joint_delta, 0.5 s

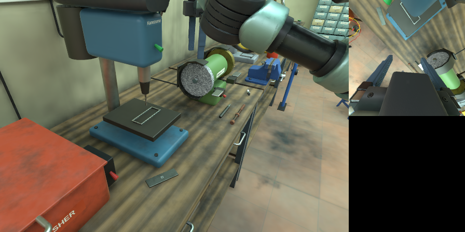R joints 24 109 75 76 -105 -109 -105, 263 -420 1132, 0 0 -100, 0 -100 0, 80. Torso joints 547. Camera 482 207 1312, -20 -82 -54, -97 23 2

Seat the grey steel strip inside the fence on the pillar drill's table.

R395472548726594551366463
